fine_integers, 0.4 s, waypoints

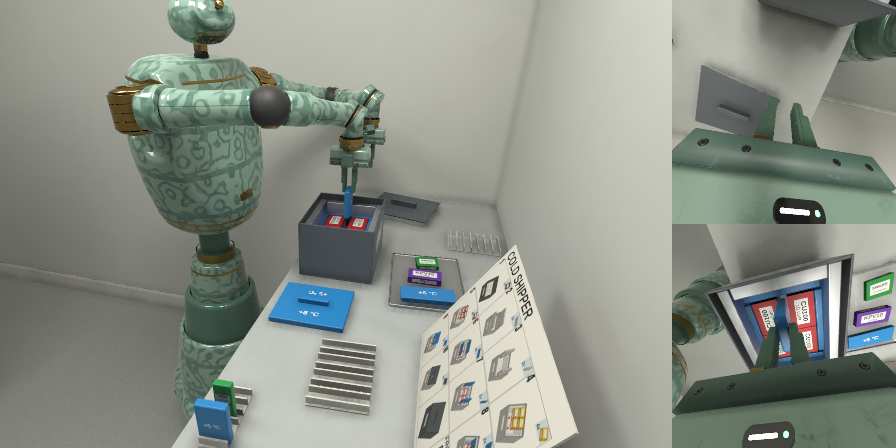R 424 125 1074, 0 -1 -100, 98 21 0, 15. L 401 328 1091, -1 0 -100, -98 -19 1, 21. Base. Camera 848 -916 1498, -37 82 -44, 91 41 2
42447,12476,107439,19786,24372,-119,1537,40105,32784,109073,24115,-19962,-115,2059,0,0,0

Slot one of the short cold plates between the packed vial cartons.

42343,12035,103873,19925,24325,133,1170,40095,32798,109076,24116,-19964,-113,2059,1,-2,2
